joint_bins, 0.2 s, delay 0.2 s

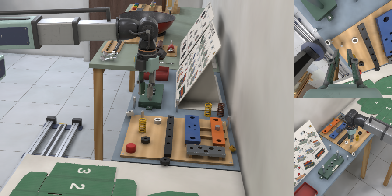R joints -4 94 111 111 0 -94 -55, 728 49 920, 0 0 -100, 86 -51 0, 23. Torso joints 609. Camera 813 -1337 1487, -5 92 -39, 100 7 4

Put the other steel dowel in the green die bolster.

128 127 128 128 128 129 128 60 128
